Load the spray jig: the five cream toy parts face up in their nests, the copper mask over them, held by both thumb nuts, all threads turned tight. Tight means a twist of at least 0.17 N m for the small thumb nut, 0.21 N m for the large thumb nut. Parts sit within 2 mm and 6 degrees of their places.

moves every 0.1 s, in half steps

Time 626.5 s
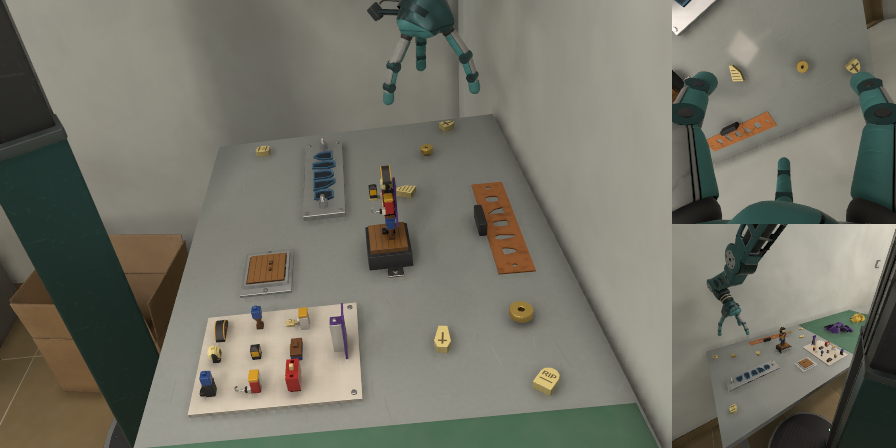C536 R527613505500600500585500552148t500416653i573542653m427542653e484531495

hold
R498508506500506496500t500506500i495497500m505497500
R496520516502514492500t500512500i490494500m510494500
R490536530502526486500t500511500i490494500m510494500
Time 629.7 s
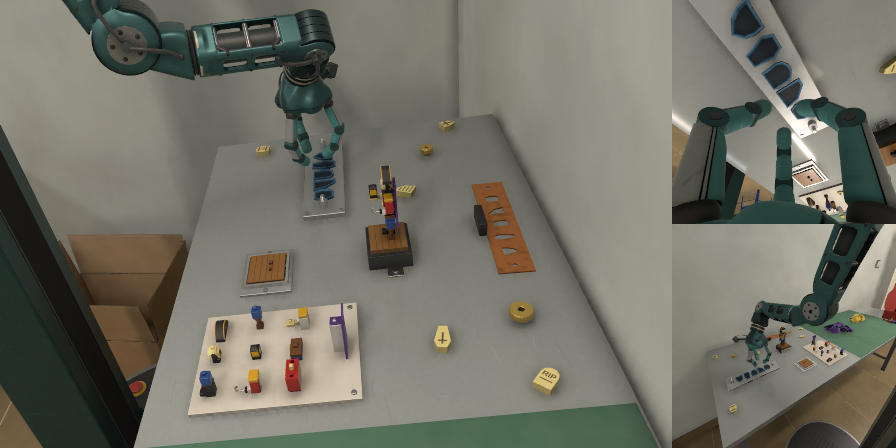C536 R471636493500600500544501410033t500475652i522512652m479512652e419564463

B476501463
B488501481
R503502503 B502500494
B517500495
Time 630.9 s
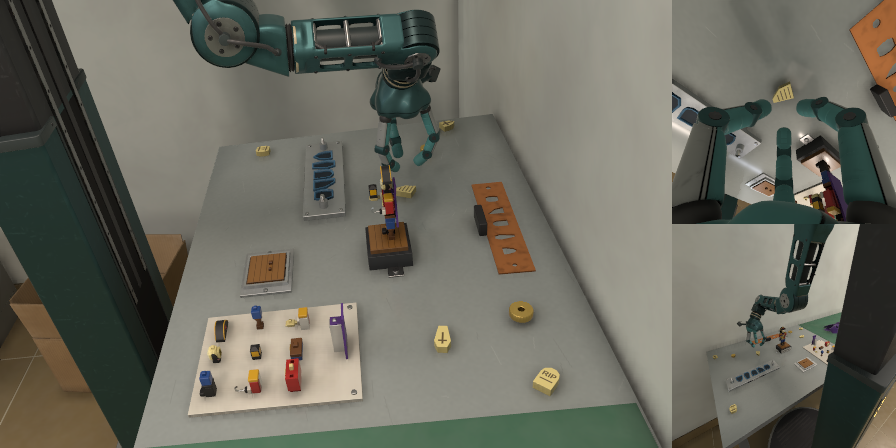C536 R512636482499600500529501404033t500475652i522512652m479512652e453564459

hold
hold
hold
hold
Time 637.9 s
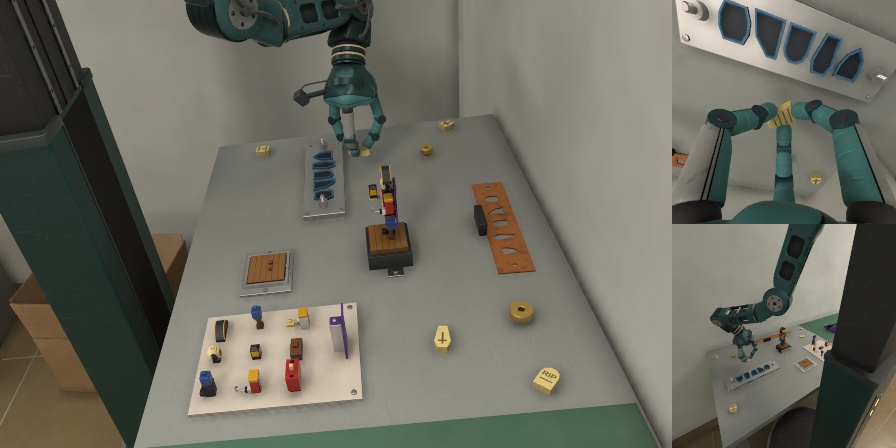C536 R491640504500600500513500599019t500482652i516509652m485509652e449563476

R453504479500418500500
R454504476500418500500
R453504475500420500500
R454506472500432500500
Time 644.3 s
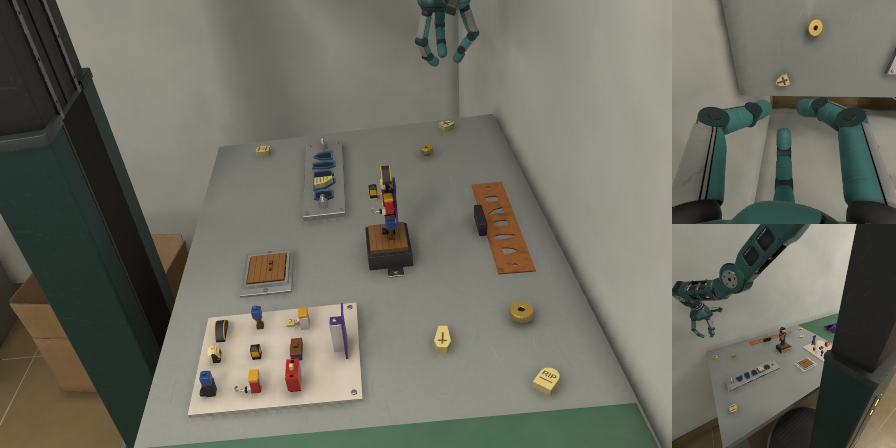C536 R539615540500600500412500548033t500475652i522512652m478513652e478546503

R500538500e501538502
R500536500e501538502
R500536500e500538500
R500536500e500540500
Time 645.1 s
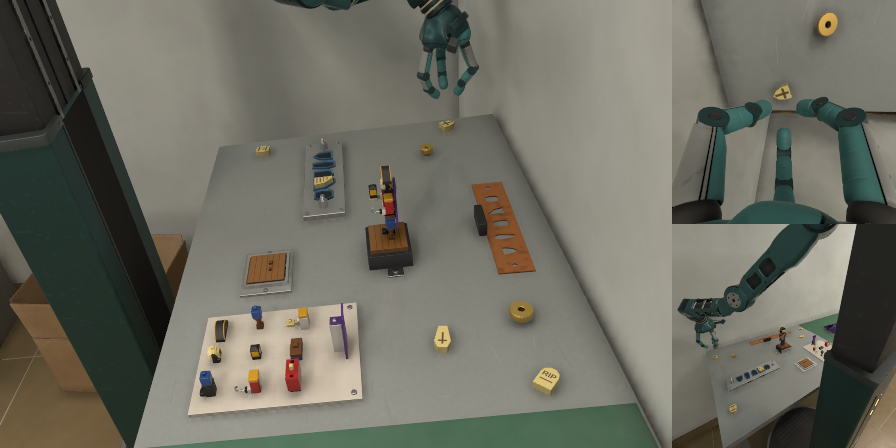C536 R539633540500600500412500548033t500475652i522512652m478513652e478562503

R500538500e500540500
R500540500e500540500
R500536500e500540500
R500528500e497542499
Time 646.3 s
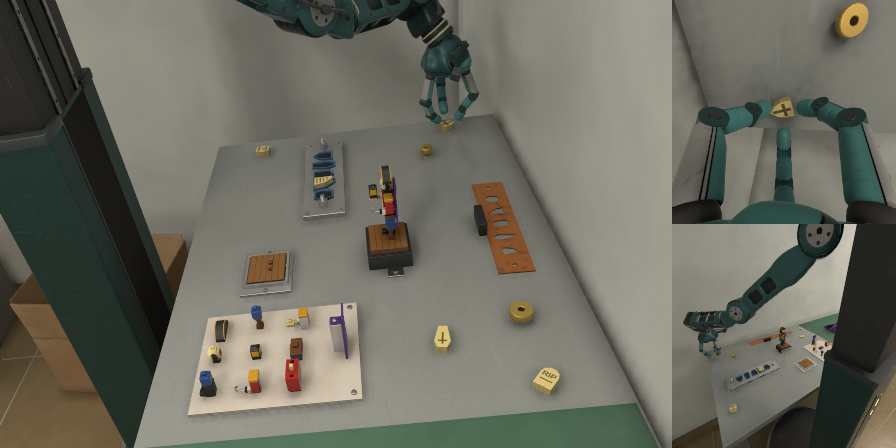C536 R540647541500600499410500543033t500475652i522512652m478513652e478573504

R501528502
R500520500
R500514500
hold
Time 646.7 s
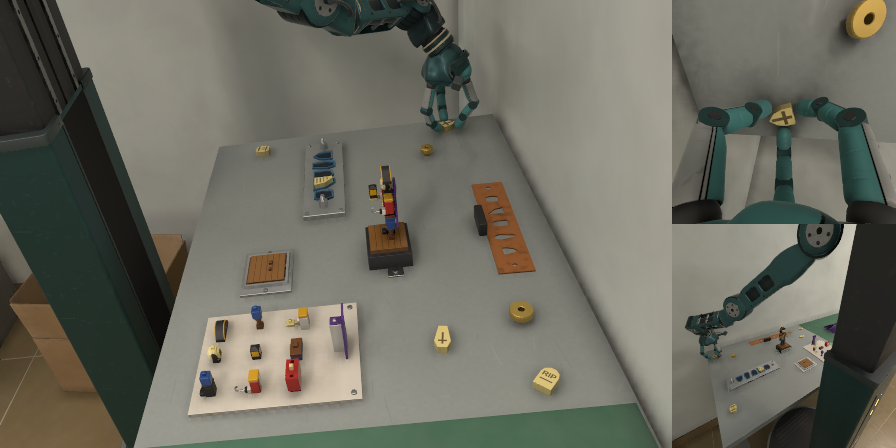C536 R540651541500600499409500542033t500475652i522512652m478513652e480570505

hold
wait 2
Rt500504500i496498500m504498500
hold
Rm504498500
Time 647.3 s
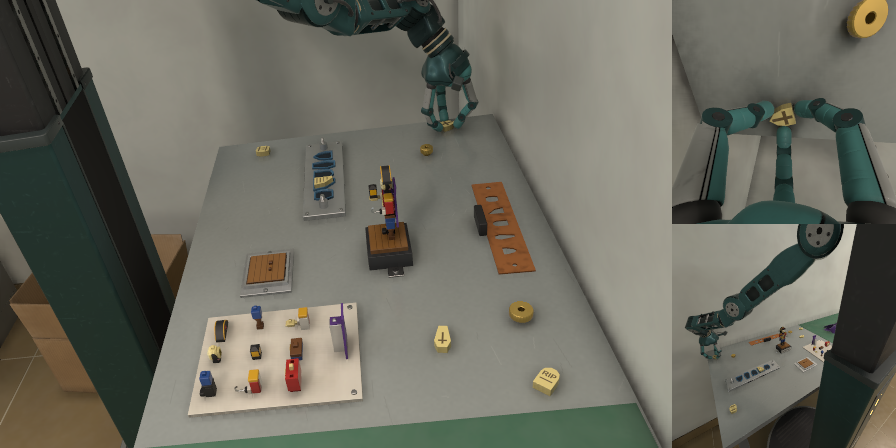C536 R540651541500600500409500542027t500479652i519511652m481511652e480570505

Rt500504500i496498500m504498500
Ri496498500m504498500
Rt500504500i496498500m504498500
Rt500501500i498499499m503498499
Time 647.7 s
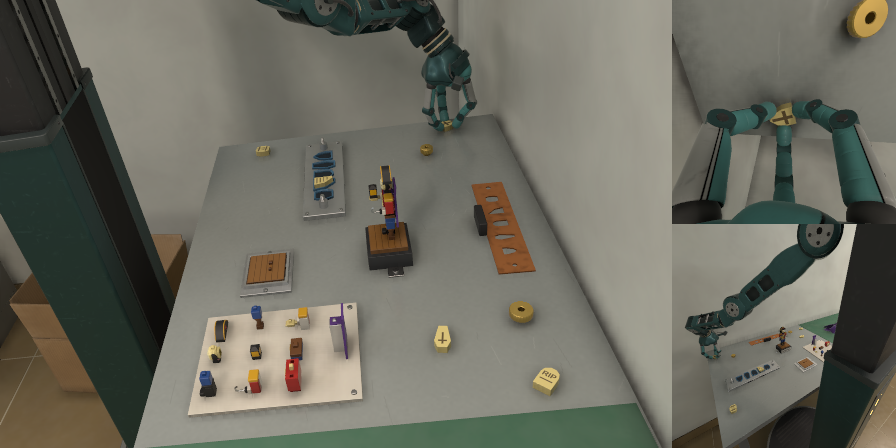C536 R540651541500600500409500542022t500481653i517510653m483510653e480570505

Rt500505498i493496496m508495496
Rt500509495i488493493m513493492
Rt500510495i487492493m514492492
R500496500i488493494m513493493
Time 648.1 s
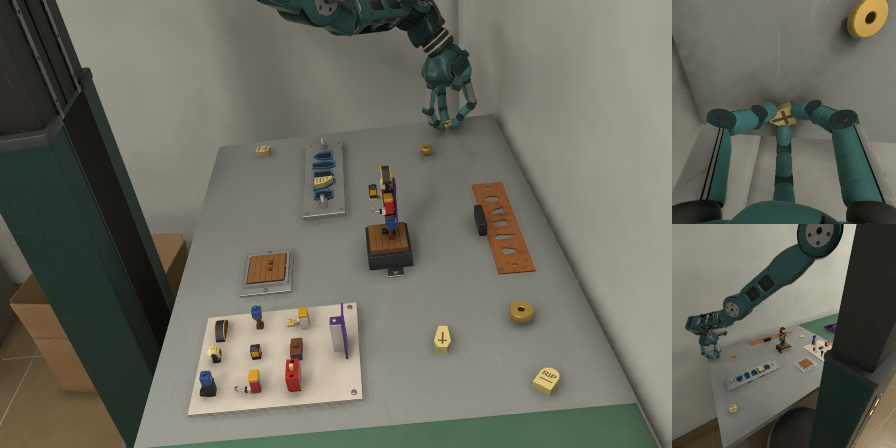C536 R540651541500600500409500542019t500482652i515509651m485509652e480570505

R499488498501500497500
R492480497504504494500
R481472494509508491500
R470470491515522486500
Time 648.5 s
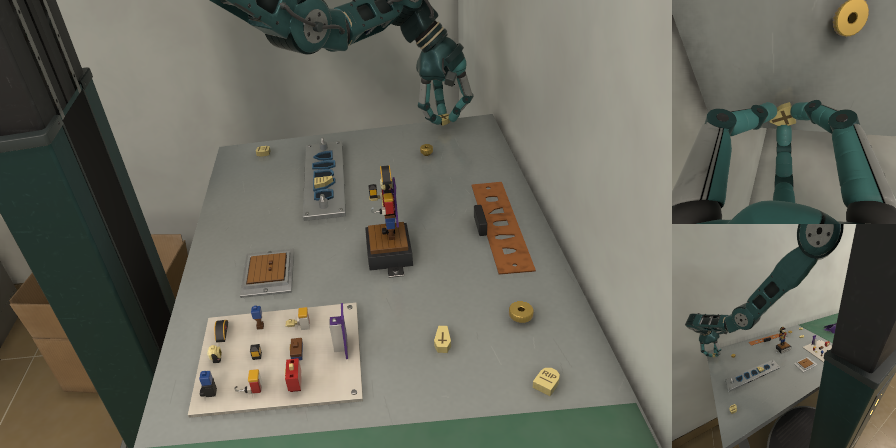C536 R538646540505600504411503546019t500482652i515509651m485509652e474578501

R459472485524544481500
R453478484530562480500
R453484484536570483500
R455490487539572489500
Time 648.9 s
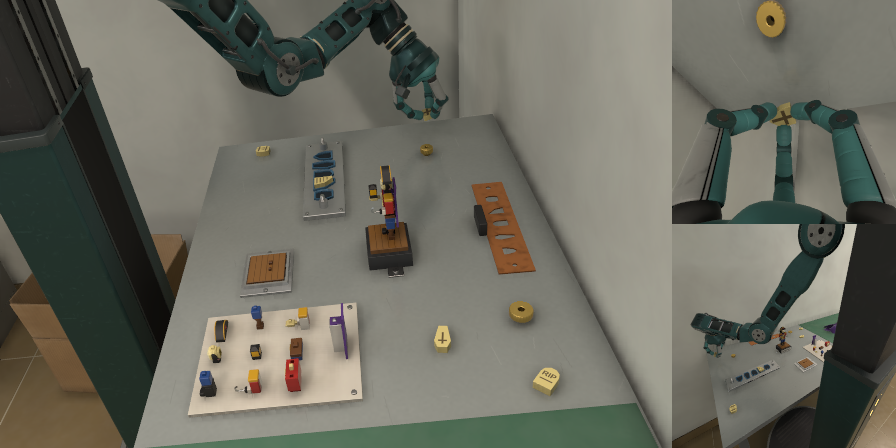C536 R530642538522596519436500577019t500482652i515509651m485509652e461591491

R457492486544570493500
R457494486546568497500
R456496484550566501500
R456498484552564505500
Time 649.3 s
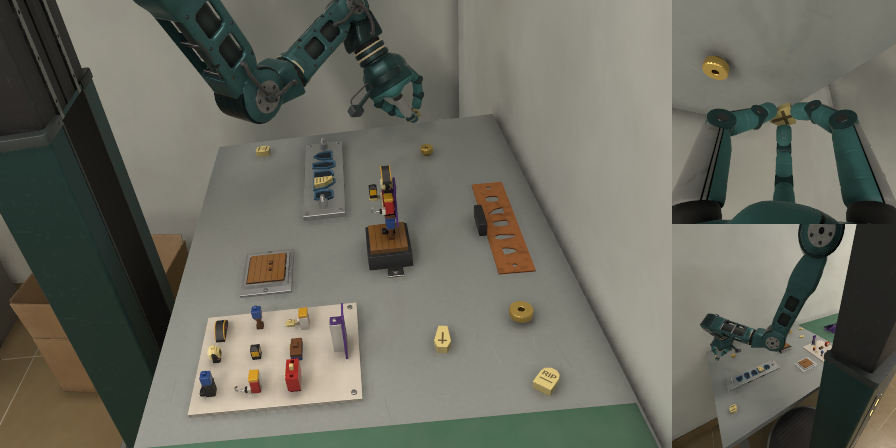C536 R519640535541584536486466593019t500482652i515509651m485509652e452598482

R456500484553562511500
R456500484552560518500
R456500484549560526500
R456500484546560533500
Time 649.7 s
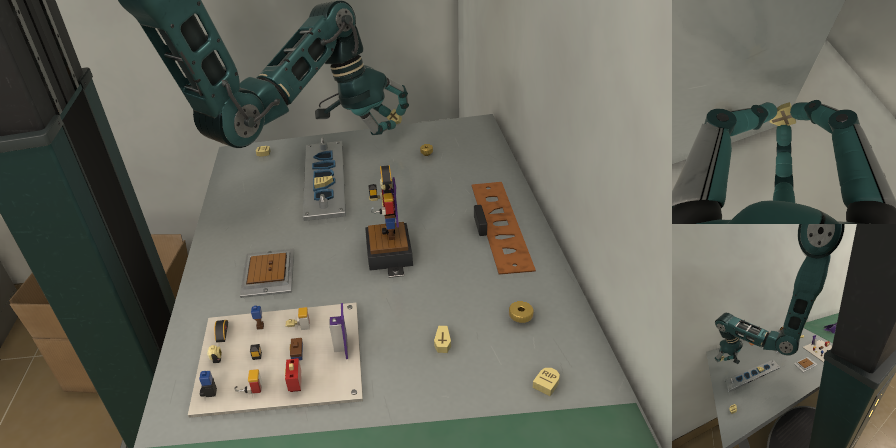C536 R510640532548575546532437571019t500482652i515509651m485509652e445602472

R455500487542558537500
R455500487541558540500
R454500485542558542500i489493494m511492493
R457498486536558544500i490493494m511492493
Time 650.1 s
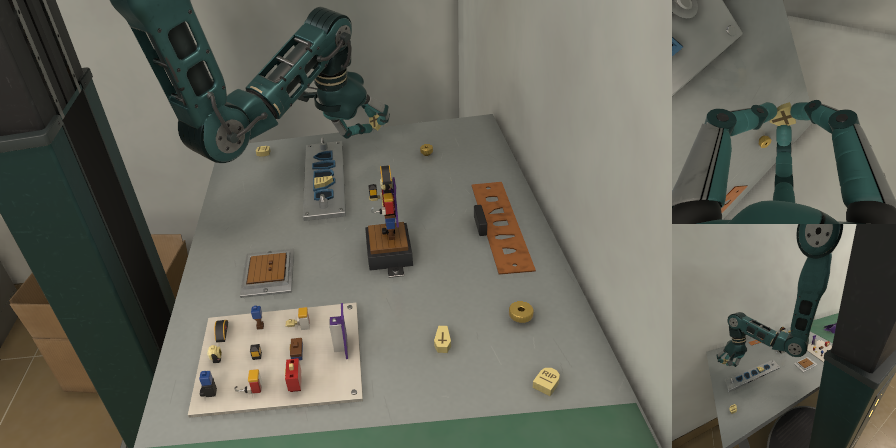C536 R501640529547574547568435534019t500482652i515509651m485509652e439604465

R460498487526556550500i490493495m511492494
R461500489516556553500i490493494m511492494
R461500491511558553500i490493494m511492494
R463500490504558552500i490493494m511492494
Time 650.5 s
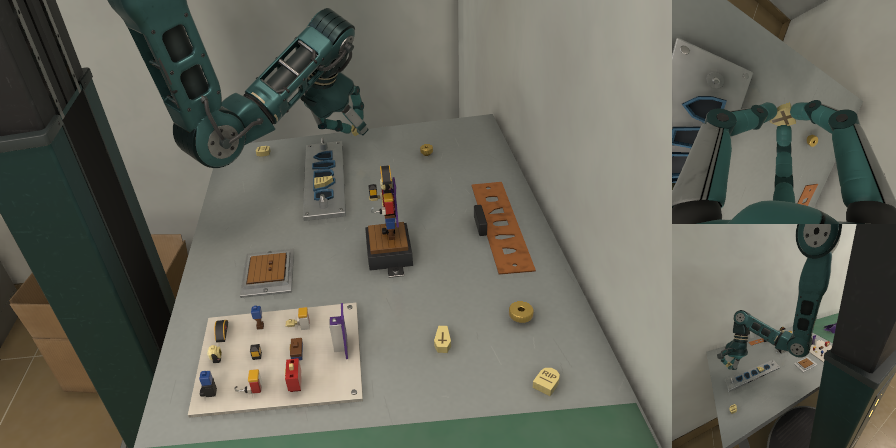C536 R491640526535585539594468485019t500482652i515509651m485509652e438604462

R463500490495558552500i490493495m511492494
R463500490486560552500i490493495m511492494
R464502491480562549500t500510495i490493495m511492494
R462506492477558543500i490492494m511492494
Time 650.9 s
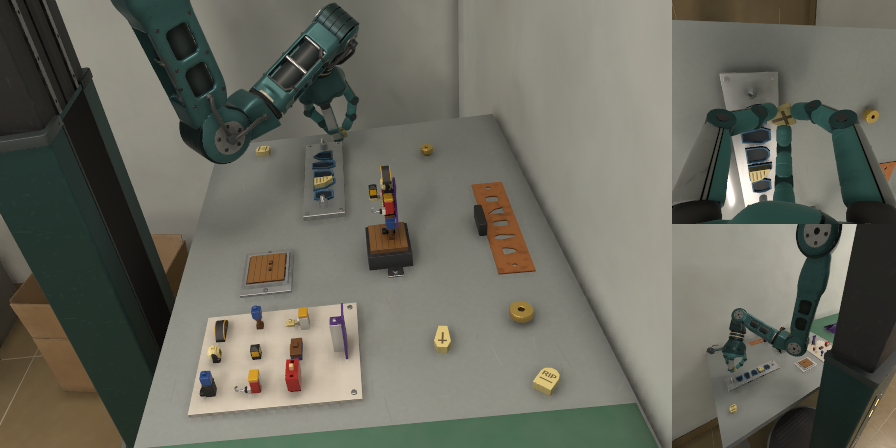C536 R484640524517596521587495451019t500482652i515509651m485509652e440604464

R460510492477548534500i490492494m511492494
R465514489479534524500i490492495m511491494
R476518492483516515500i490492495m511491494
R487516496488504508500i490492495m511491494
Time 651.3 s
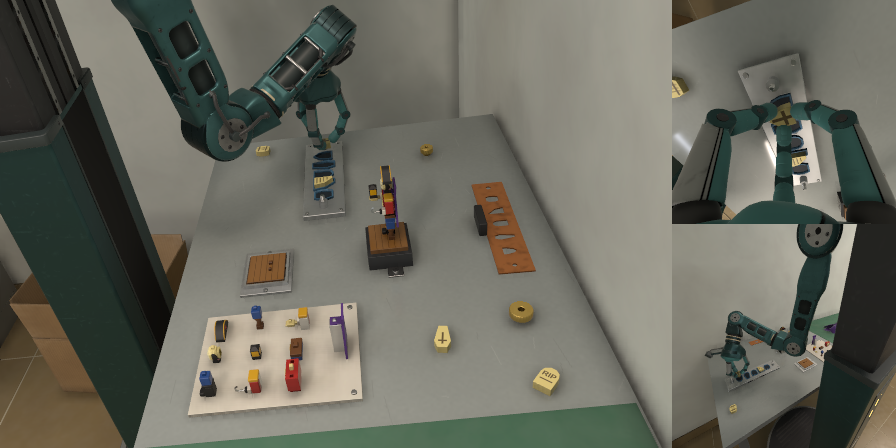C536 R476644521501600502572501430019t500482651i515509652m485509652e441604466

R495510498i490492494m511491494
R499504498498500501500t500509496i490492494m511491494
Ri494497497m506496497
Rt500492505i507504505m493504505
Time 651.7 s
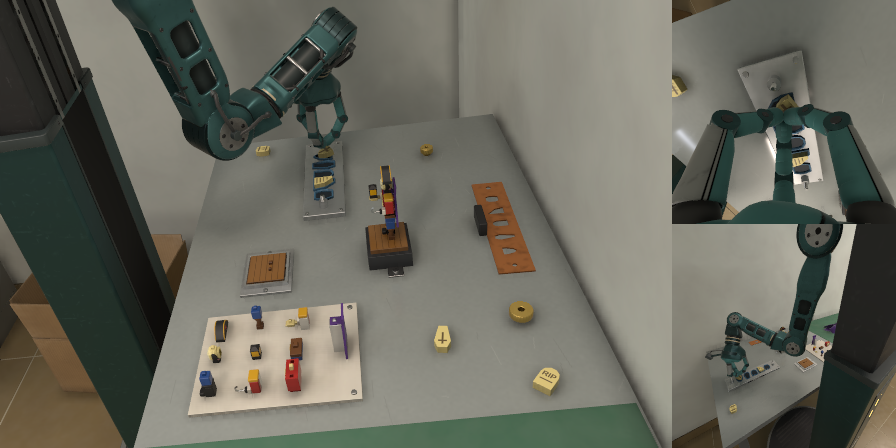C536 R476645521500600500572500430000t500490648i507504648m493504648e441604466

Rt500496505i504502505m496502505
Ri502501504m498501504
Rt500503501i498499501m502499501
Rt500505500i496498500m504498500
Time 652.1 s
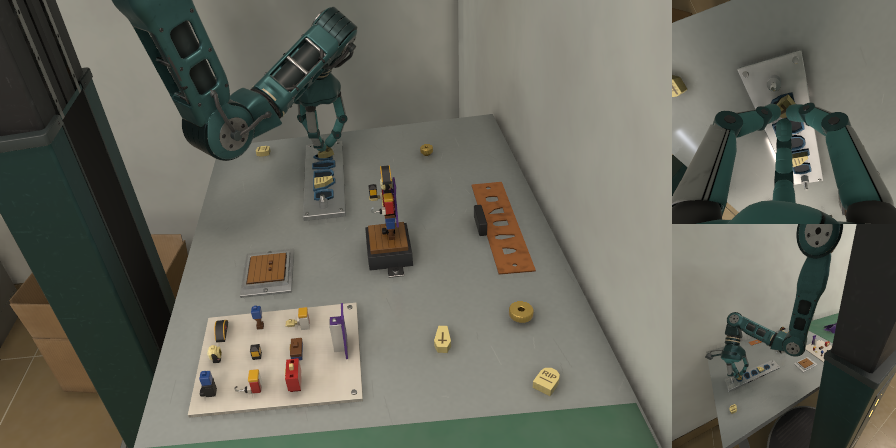C536 R476645521500600500572500430008t500487653i510506653m490506652e441604466

Rt500505500i496497500m504497500
Rt500501500i501500500m499500500
R500498500502496495500t500492500i507504500m492505500
R498494501503490489500t500487500i512507500m488507500
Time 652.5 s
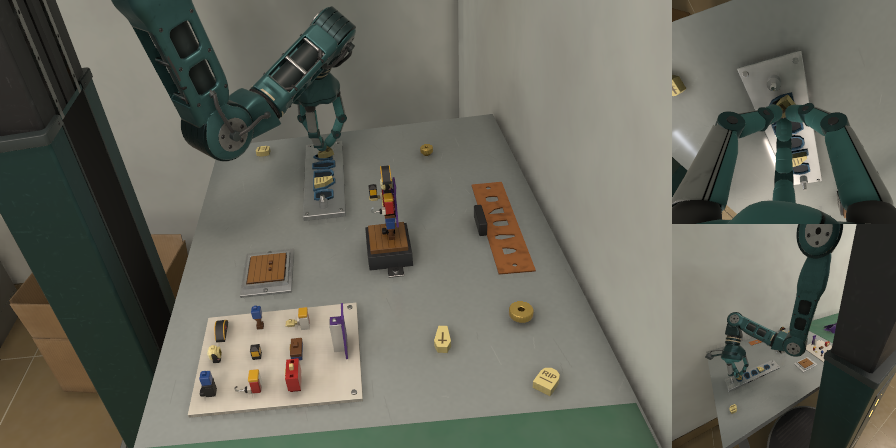C536 R476644521502600501573499432010t500486653i511506652m489506652e440604466

R498492501507482483500
R500490500509478478500
R499492498508480480500
R498494501506484486500
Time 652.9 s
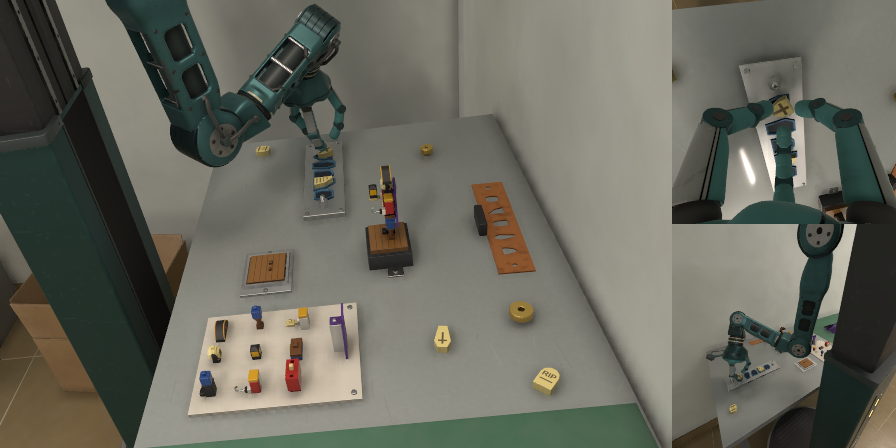C536 R476642521516598508581492443028t500478653i520511653m481511653e437604463

R500496500503492492500
hold
hold
R500508500501498502500
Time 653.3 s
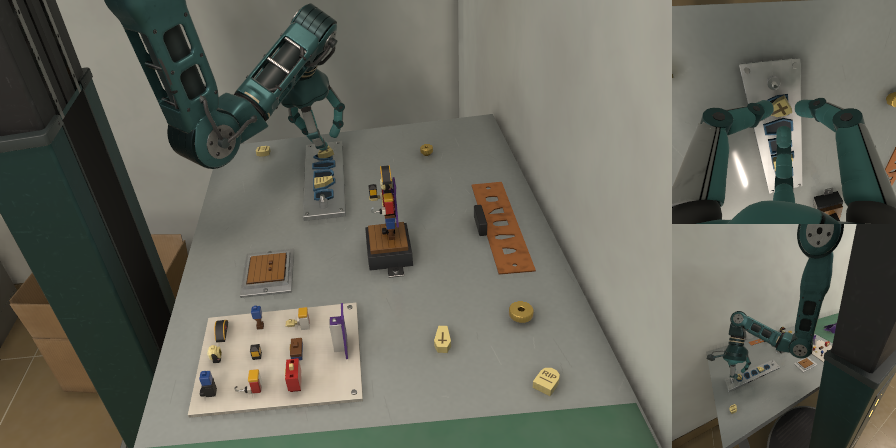C536 R476642521518598509583490444029t500477653i520512653m481511653e436605462

R500516500504496503500
R499522498
R499522498
R500520500
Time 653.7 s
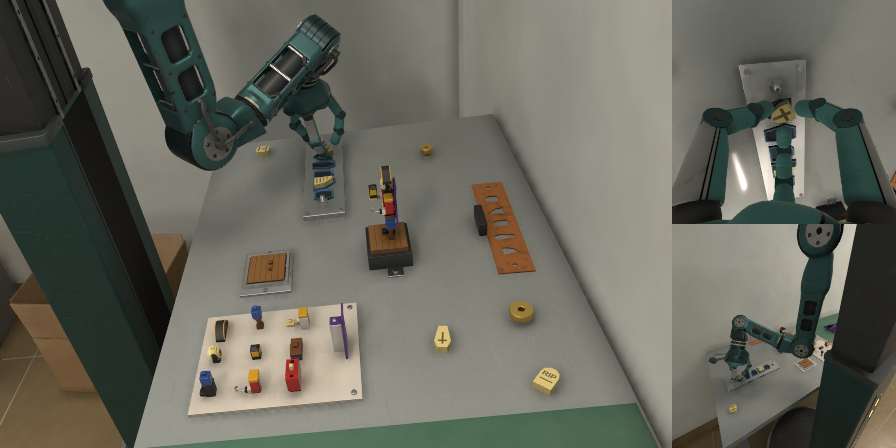C536 R476647521517598511584492446029t500477653i520512653m481511653e435605461

R500514500
hold
R500502500
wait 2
Rt500503500i497498500m503498500
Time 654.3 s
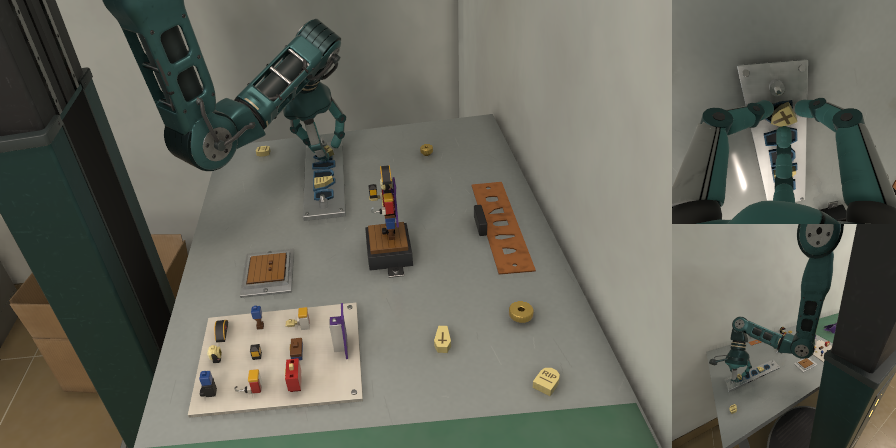C536 R476648521517598511584492446029t500477653i520511653m481511653e435605461

Rt500506500i495497500m505497500
hold
Rt500506500i495497500
Rt500502499i497498498m504498498
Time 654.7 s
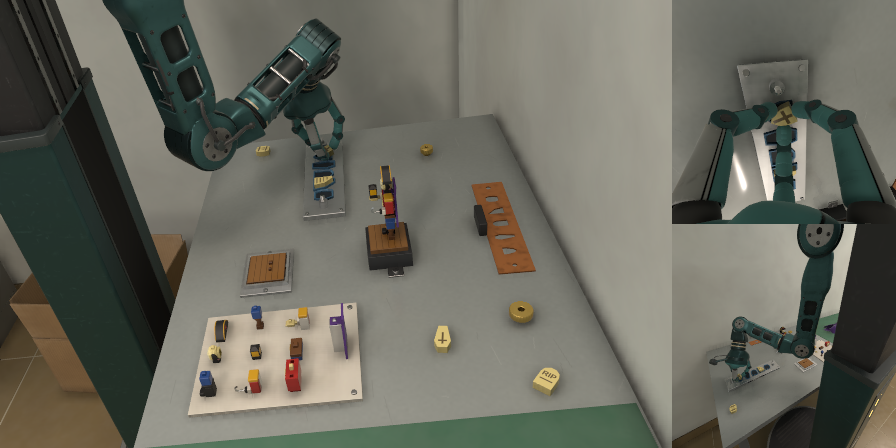C536 R476648521517598511584492446021t500482654i516509654m483510654e435605461

Rt500506497i492495496m509495495
Rt500508495i489494493m513493493
R500496500499504503500t500508496i490494495
R501490502498512505500m513492493
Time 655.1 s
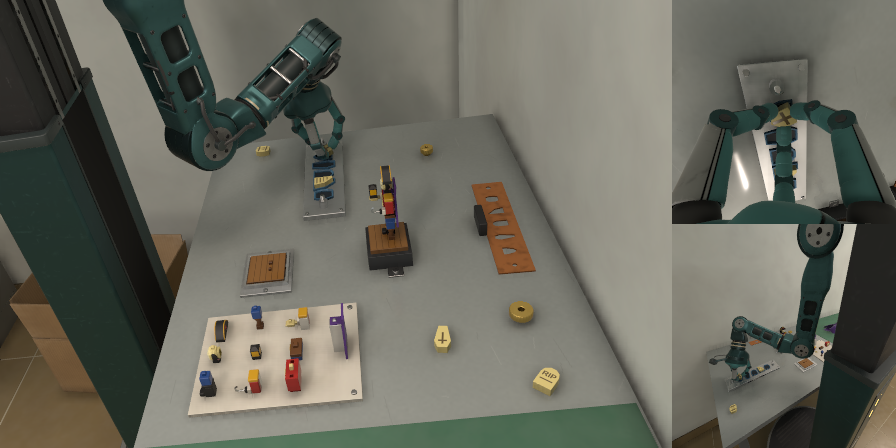C536 R476647521515598510582493444018t500483652i515508652m484509653e435605461

R501490502497526511500i492495496m512493494
R501492502494536514500
R501494502493540517500
R501494502495540516500
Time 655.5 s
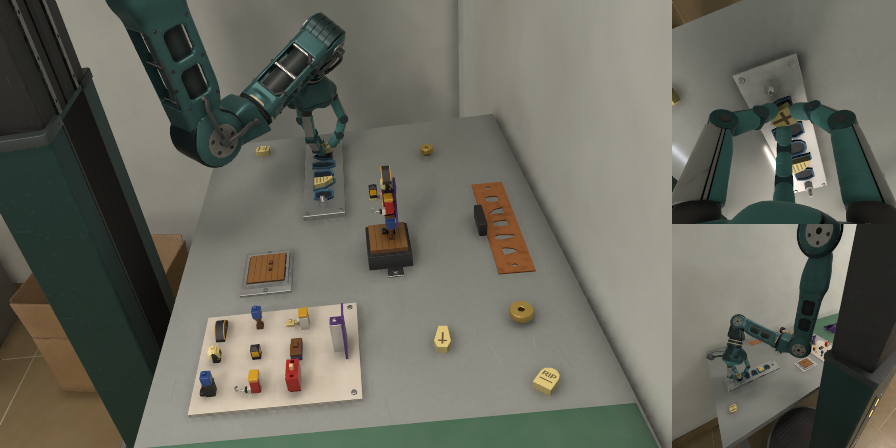C536 R476646522508600504568497427018t500483652i515509652m484509653e437604463

R500494500496530513500
R500494500497520508500
R502498499498510505500
hold
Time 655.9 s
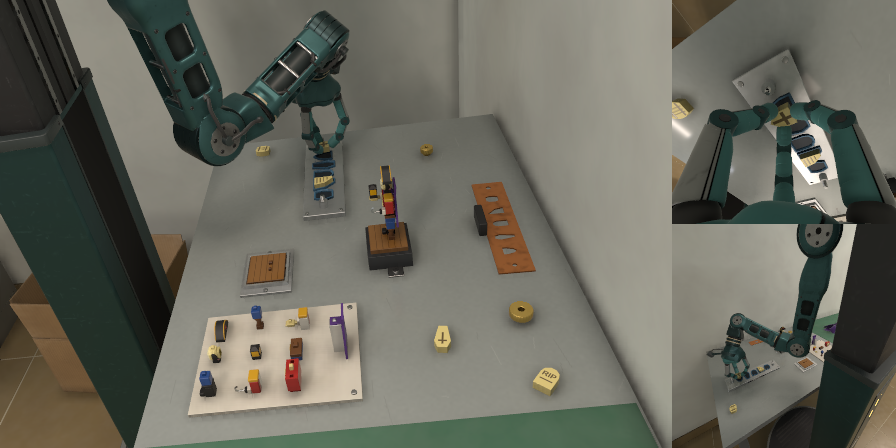C536 R476645521501600500555500417018t500483652i515509652m484509653e438604463

hold
hold
R501508502499502503500
R502516504496504506500
R501516502496504506500
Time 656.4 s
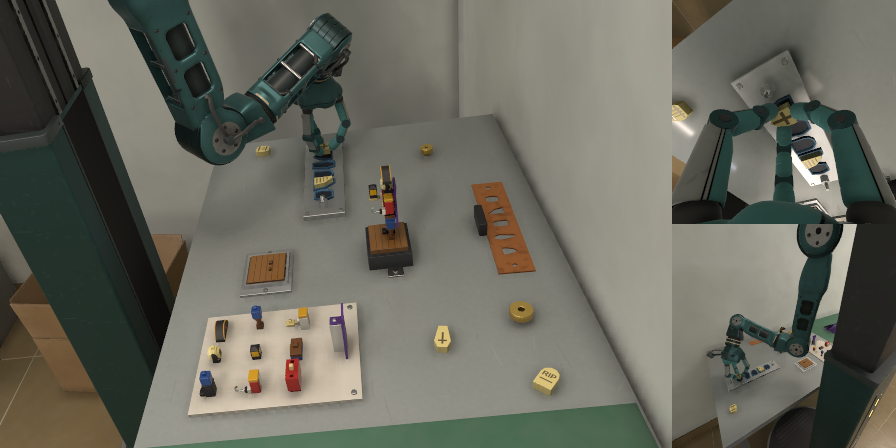C536 R476646522499600500555500416018t500483652i515509652m484509653e439604464

R500510500
R500508500
R500508500
hold
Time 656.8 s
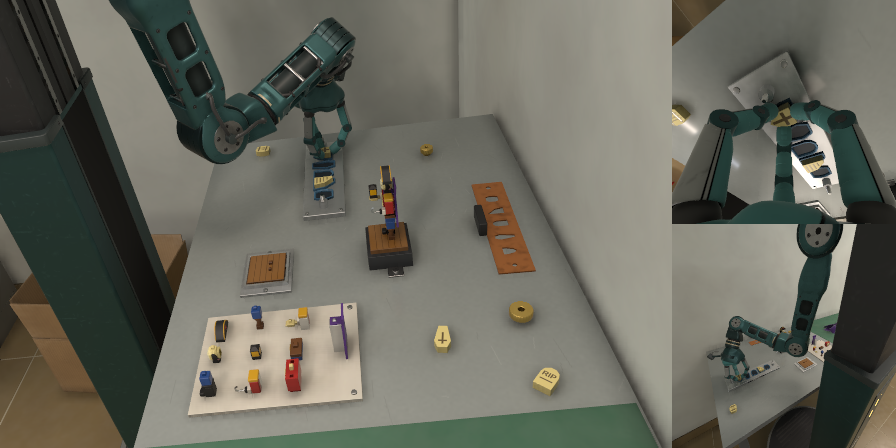C536 R476648522497600499554500416018t500483652i515508652m484509653e439604464

R500504500t500508496i490495495m513492493
Rt500509496i489494495m514491493
Rt500510495i487494493m515490492
Rt500508496i490495495m511493494
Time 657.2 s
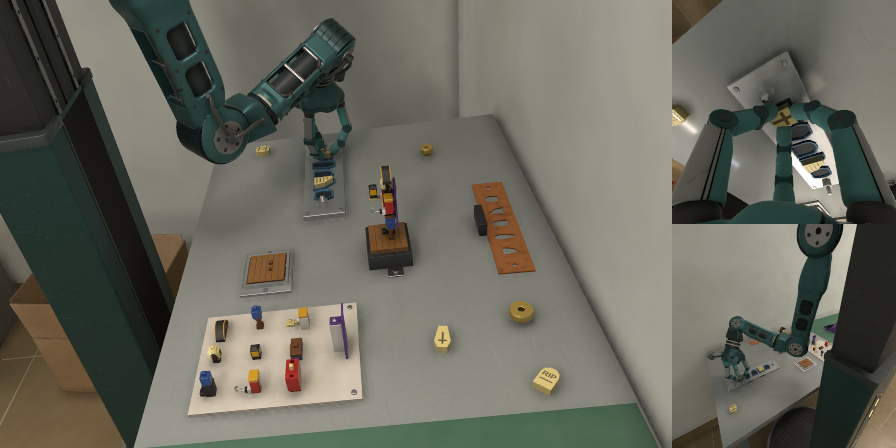C536 R476649522497600499554500416018t500483652i515508652m484509652e439604464

Rt500503499i497498499m504498499
Rt500499500i501500500m499500500
Rt500499500i501501500m499501500
Rt500498500i502501500m498501500
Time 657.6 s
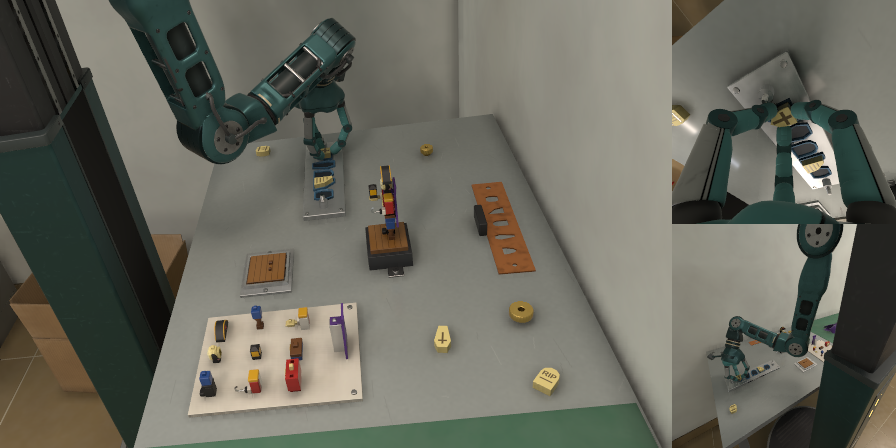C536 R476649522497600499554500416021t500482652i516509652m483510652e439604464

Rt500498500i502501500m498501500
Rt500496500i503502500m496502500
hold
Rm498501500
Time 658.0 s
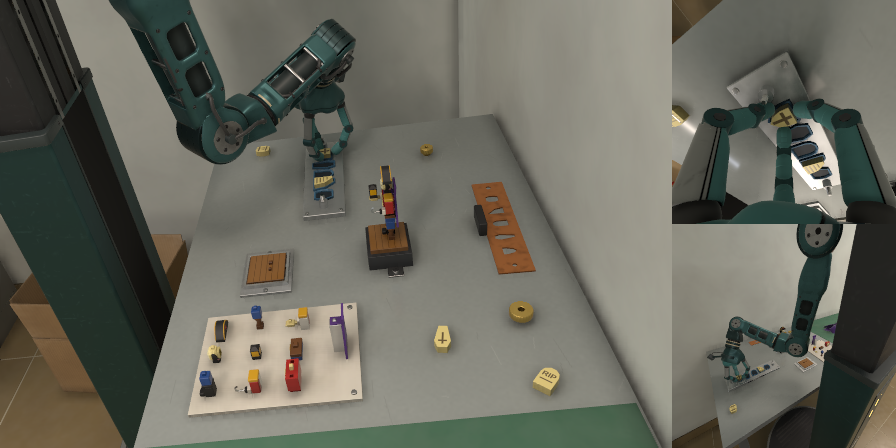C536 R476649522497600499554500416027t500479652i518510652m480511652e439604464

hold
Rt500499500
Rt500499500
R500496500t500498500
R509482500
R521462498500502500500t500499500
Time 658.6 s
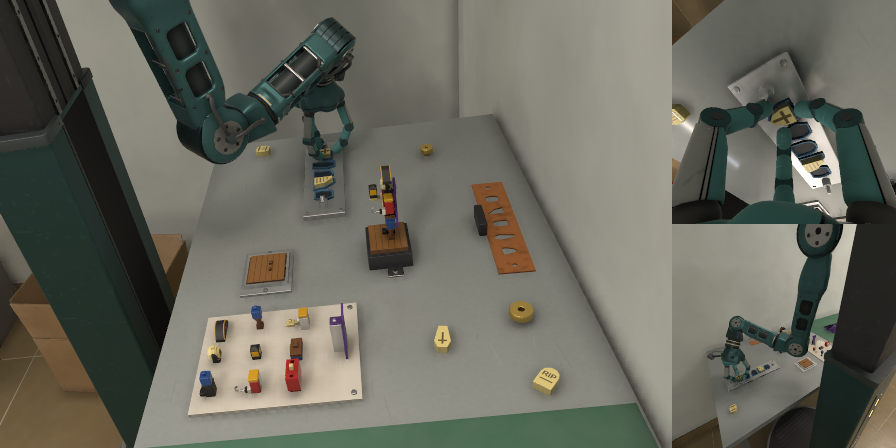C536 R476648522497600499554500416030t500477652i519511652m479512652e439604465

R545444491500506500500i501500500
R568436483500514500500
R585438472497524499500
R590446461497534499500
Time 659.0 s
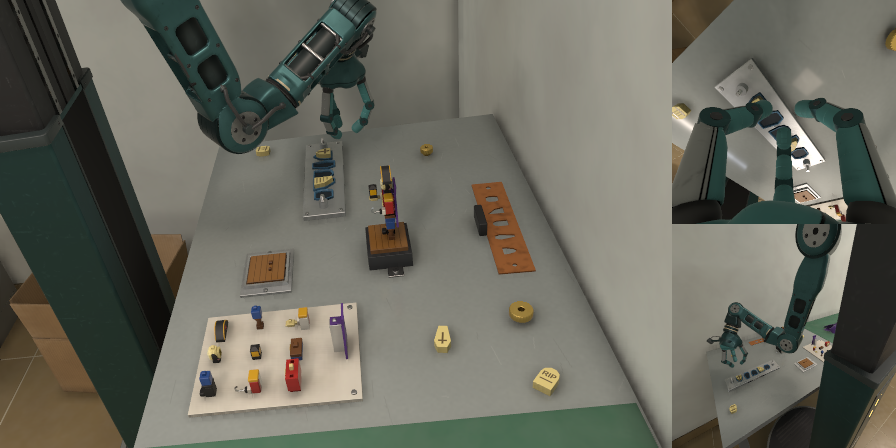C536 R489635518497600499545500411031t500476652i520511652m479512652e448602469

R589460445499538498500
R582472431499540498500
R571484416499542498500
R563492409499542498500
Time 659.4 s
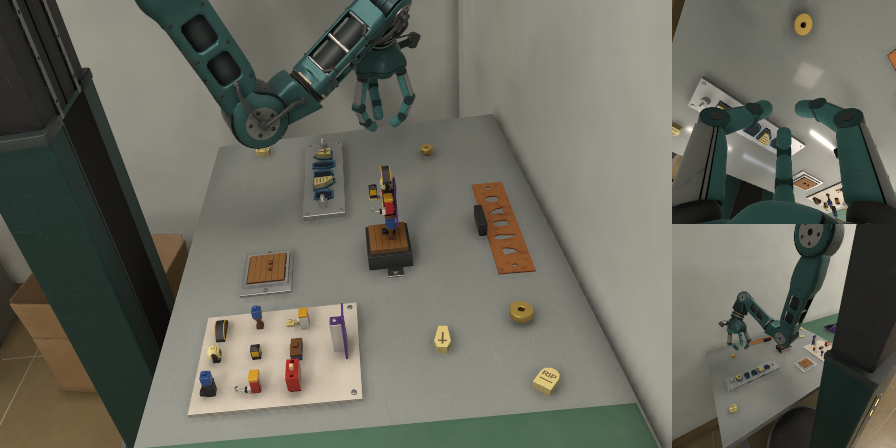C536 R505629506498600499520500402031t500476652i520512652m479512652e456600466

R553496403497542499500
R547498399497542499500
R544500397497542499500
R538502395499542498500
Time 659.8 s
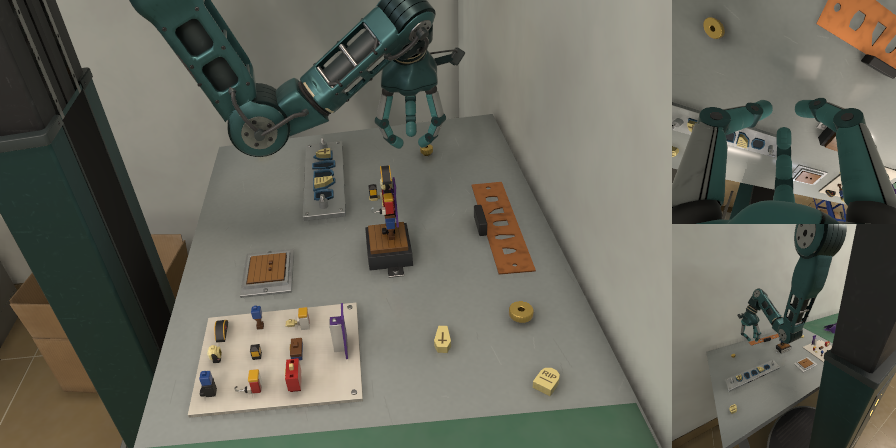C536 R518628483497600500485499401031t500476652i520512652m479512652e458600459

R535502394498542496500
R533504393496542497500
R530506392497542499500
R528506393499542498500
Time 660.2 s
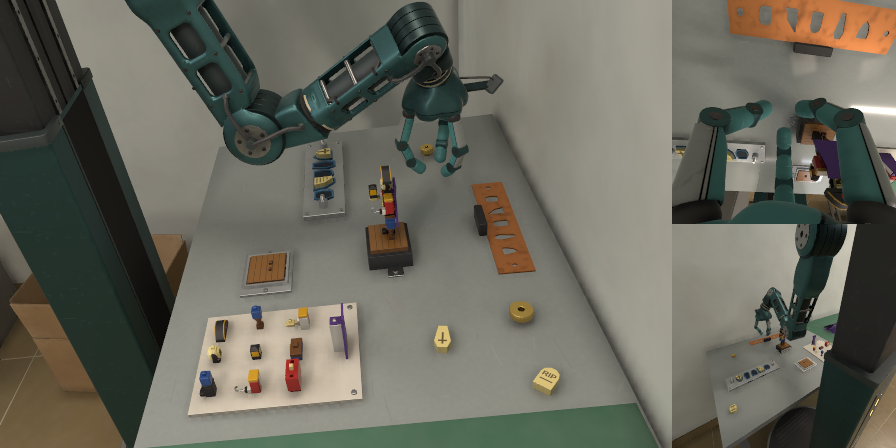C536 R525629460498600500455499411031t500476652i520512652m479512652e459600453

R526508392499542498500
R523510392497542499500
R523510392497540499500
R523510392497540499500
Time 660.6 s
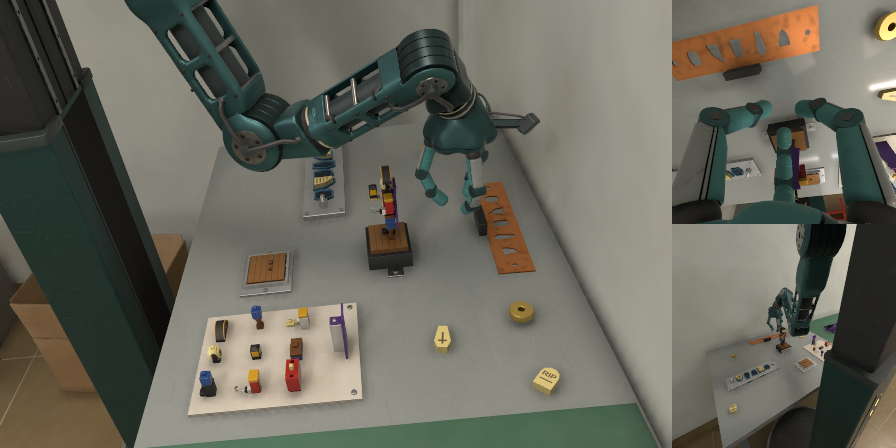C536 R529630439499600500433499426031t500476652i520512652m479512652e461598445

R523512392499542498500
R523512392499542498500
R520514391497542499500
R520514391497542499500
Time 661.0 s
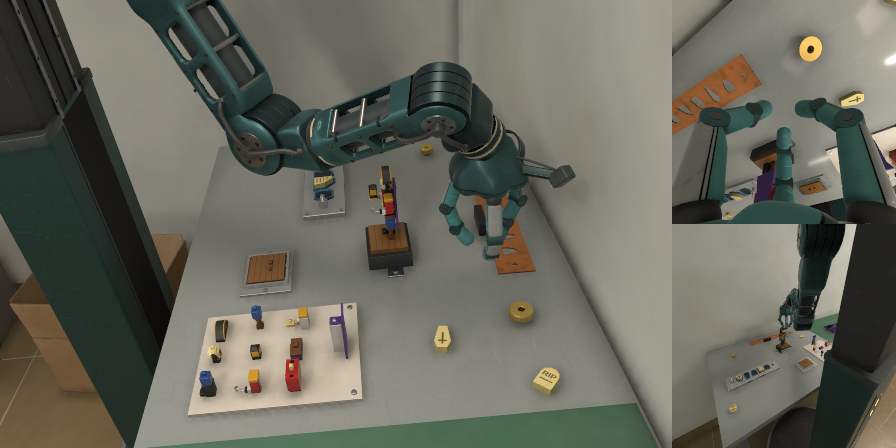C536 R535633413499600500411499454031t500476652i520512652m479512652e465595436

R520516391499542498500
R521516392499540498500
R518518392499538498500
R519520393499534498500
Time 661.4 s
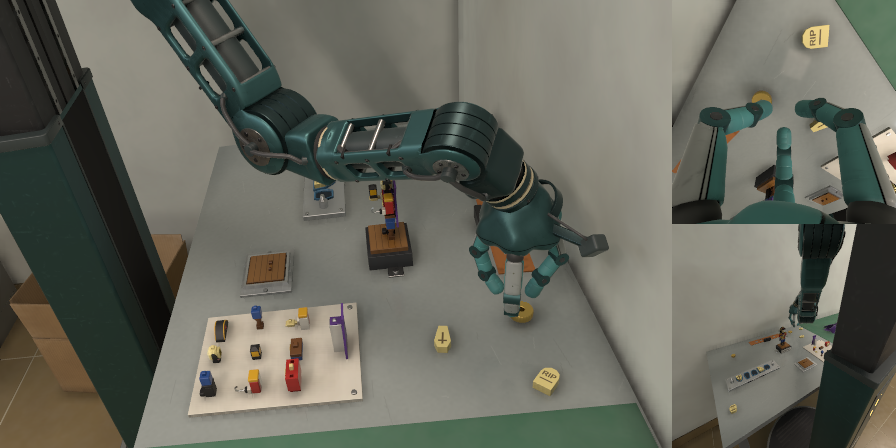C536 R539637389499600501402500482031t500476652i520512652m479512652e470589426

R518520403497524499500
R517520419497512499500
R512520444
R505518466500502500500
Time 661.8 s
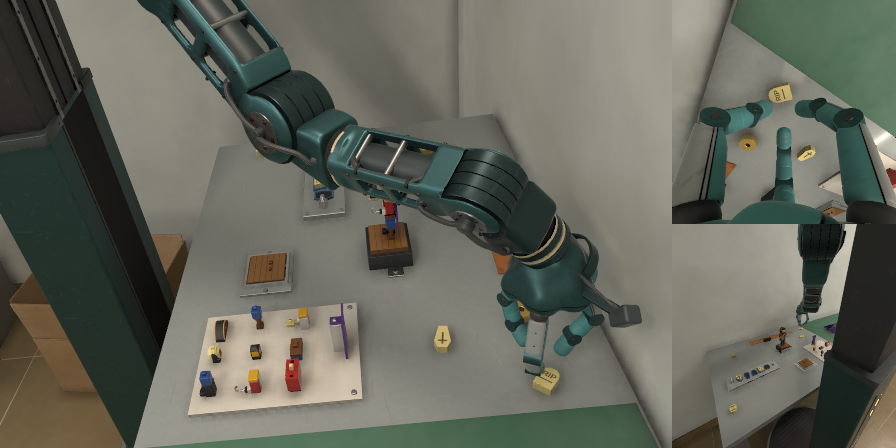C536 R542642372499600500400500494031t500476652i520512652m479512652e476579415

R502510486
hold
hold
hold
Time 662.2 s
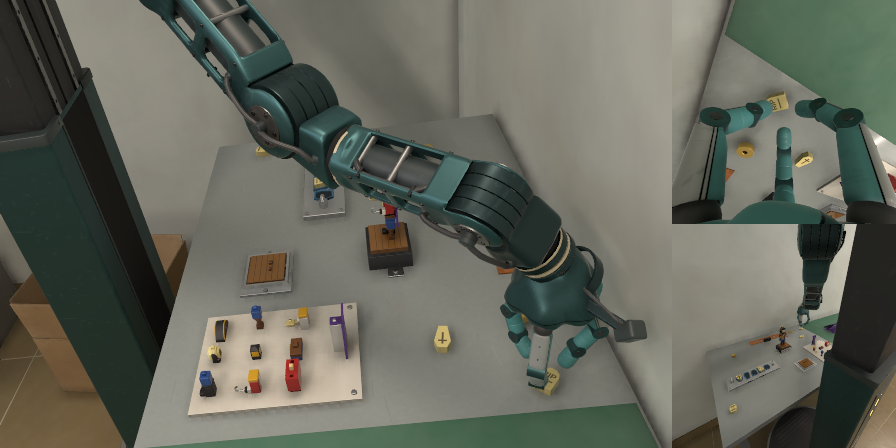C536 R542643370499600500400499494031t500476652i520512652m479512652e477577413

hold
R509516504t500497500i503502500m498501500
R514532506499498498500
R512534505m498501500
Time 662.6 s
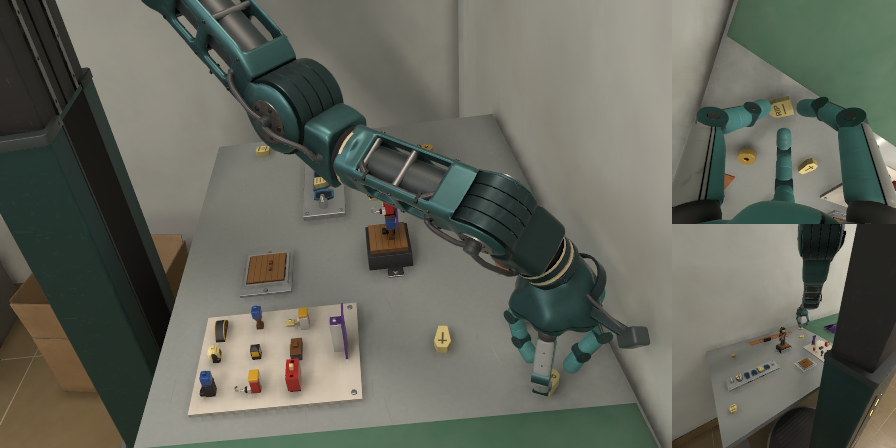C536 R544646370500600500400500494034t500474652i522513652m478513652e479575413

R504528503
R500518500
R498512501
R500506500
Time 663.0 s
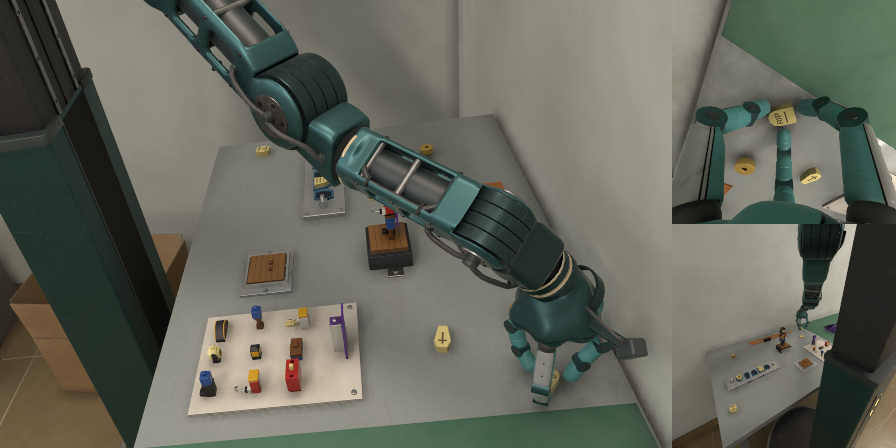C536 R544651371500600500400500493037t500473652i523513652m477513652e480573412

hold
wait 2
Rt500504500i496498500m504497500
hold
Rt500504500i496498500
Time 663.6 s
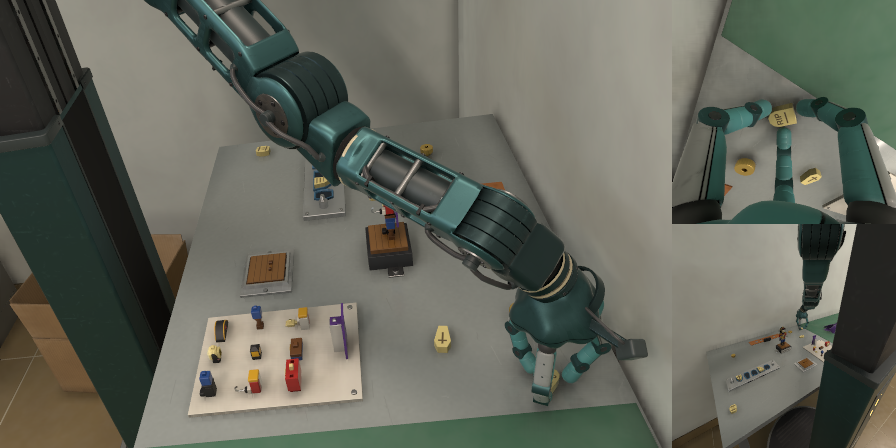C536 R544651371500600500400500493031t500476652i521512652m480512653e480573412

Rt500504500i496498500m505497500
Rt500504500i496498500
Rt500504500i496498500m505497500
Rt500501500i498499499m503498499
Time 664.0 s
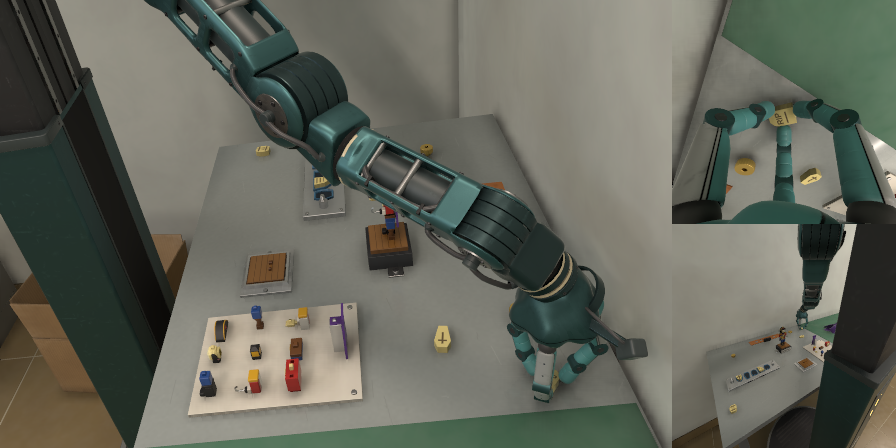C536 R544651371500600500400500493025t500479653i518510653m482510653e480573412

Rt500505497i493496496m508495495
Rt500509495i488493493m513492492
Rt500511495i487492493m514492492
Ri488493494
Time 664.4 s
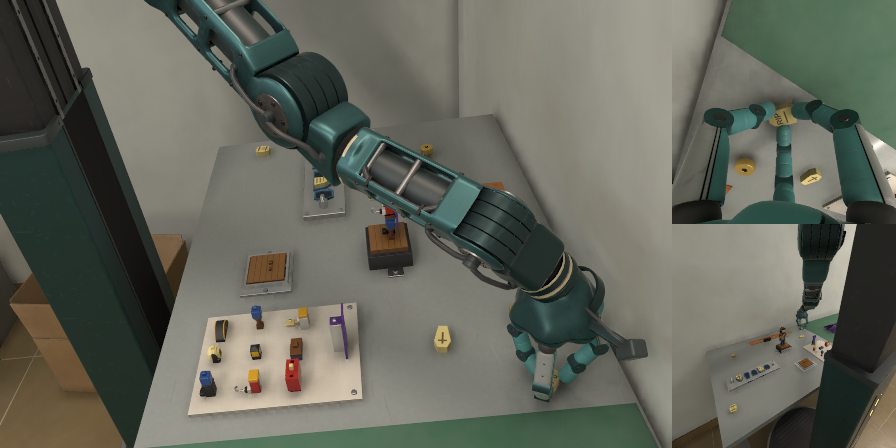C536 R544651371500600500400500493021t500480652i516509651m484509652e480573412

hold
hold
Rt500506498i494496497m509494496
Rt500501500i497498499m506497498
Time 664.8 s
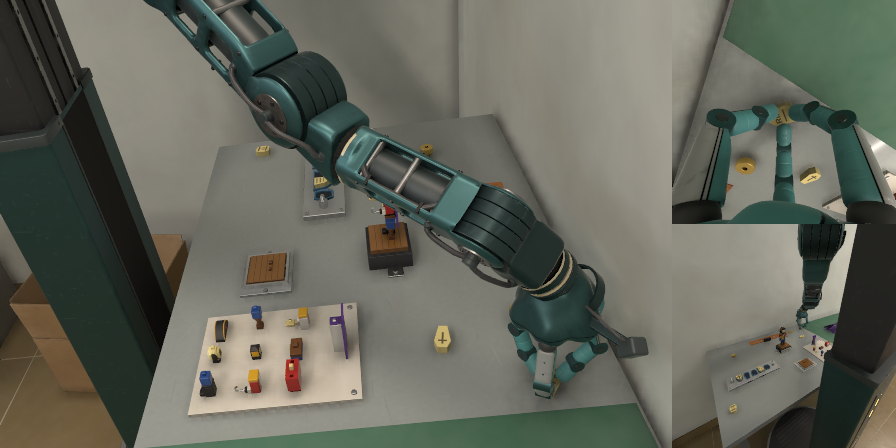C536 R544650370501600500400501493016t500484650i513507650m485508651e480573412

hold
Rt500502499i496498498m507496496
Rt500504498i494497497m509495495
Rt500505498i493496497m510494495
